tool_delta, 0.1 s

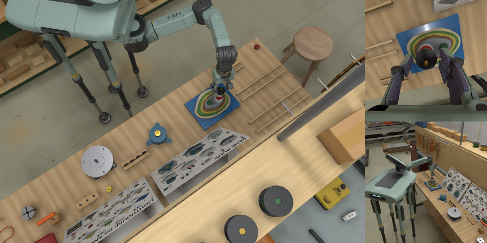R 192 1228 569, 5 99 -14, -95 0 -32, 52. Base. Camera 1412, 1 95 32, 100 -1 0

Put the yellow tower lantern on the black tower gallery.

R501500496500500500499 B500500500
